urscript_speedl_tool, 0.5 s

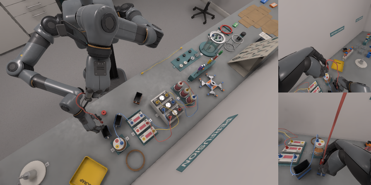R -186 812 147, 39 90 17, 31 4 -95, 27, tips 17 25 124, 26 69 125, 6 69 125, -13 41 66. L -144 413 174, -39 91 -10, -29 -2 96, 0, tips 17 -43 122, 25 -62 127, 6 -33 114, -14 -43 56. Base. Camera 1780, 5 92 40, 100 -6 0

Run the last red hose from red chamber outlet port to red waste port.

speedl(in_tool([-0.001, -0.002, -0.001, -0.01, 0.01, 0.00]), a=5) # right
rq_move(228) # right
set_thumb([0.000, 0.011, 0.000]) # right
set_index([-0.003, -0.013, 0.000]) # right
set_middle([0.000, -0.014, 0.000]) # right
set_ring([0.000, 0.000, 0.000]) # right
speedl(in_tool([0.000, 0.000, 0.000, 0.00, 0.00, 0.00]), a=5) # left
rq_move(255) # left
set_thumb([0.000, 0.000, 0.000]) # left
set_index([0.000, 0.000, 0.000]) # left
set_middle([0.000, 0.000, 0.000]) # left
set_ring([0.000, 0.000, 0.000]) # left
set_base([0.000, 0.000, 0.000])
